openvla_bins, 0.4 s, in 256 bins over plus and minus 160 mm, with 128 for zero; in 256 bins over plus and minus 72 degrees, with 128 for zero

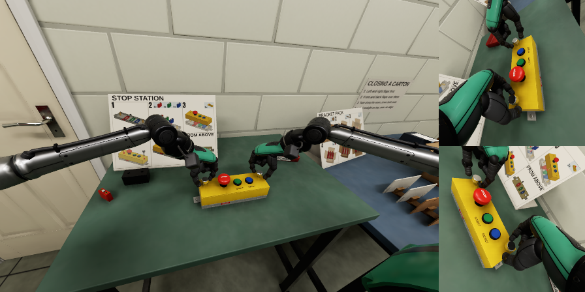R 139 92 505, -5 85 53, -74 -38 55, 16, tips 15 25 124, 15 68 125, 6 44 69, -10 40 60, -22 40 55. L -46 108 462, -7 85 53, -79 28 -55, 16, tips 16 -25 124, 15 -68 125, 6 -44 66, -10 -41 59, -22 -40 53. Base. Camera 1297, 5 -85 -53

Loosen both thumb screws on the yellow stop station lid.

128 128 128 124 191 168 31 128 132 128 128 125 129 128 128 131 128 128 130 129 128 131 127 127 128 124 192 168 35 127 126 128 128 129 128 128 129 134 128 129 134 129 129 132 128 128 128
